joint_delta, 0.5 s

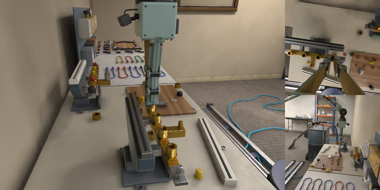R joints -8 59 67 0 54 8, 1008 142 154, 0 0 -100, 1 -100 0, 11. Torso joints 191. Base. Camera 1117 659 379, -15 -91 -39, -99 16 1

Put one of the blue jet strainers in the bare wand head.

R500500502500497505513 B500500500
